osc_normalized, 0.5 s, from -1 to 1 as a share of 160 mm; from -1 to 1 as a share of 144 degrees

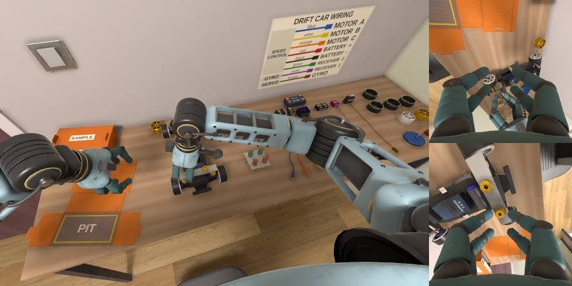R 430 -23 139, 7 16 -98, -92 38 0, 23, tips 19 -19 131, 19 20 131, -19 20 131, -19 -19 131. L 437 134 202, 37 -27 -89, 87 -23 43, 36, tips 19 26 131, 19 -26 131, -19 -26 131, -19 26 131. Base. Head -17 53. Camera 125 -21 655, 58 -18 -80, -29 -96 0

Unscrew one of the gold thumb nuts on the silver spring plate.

[0.053, -0.090, -0.016, 0.000, 0.000, -0.391, 0.88, 0.000, 0.049, 0.006, 0.000, -0.060, -0.001, 0.000, -0.061, 0.001, 0.000, 0.061, 0.001, 0.000, 0.000, 0.000, 0.000, 0.000, 0.000, 0.35, 0.000, 0.000, 0.000, 0.000, 0.000, 0.000, 0.000, 0.000, 0.000, 0.000, 0.000, 0.000, 0.000, 0.000, 0.000, 0.000, 0.000]
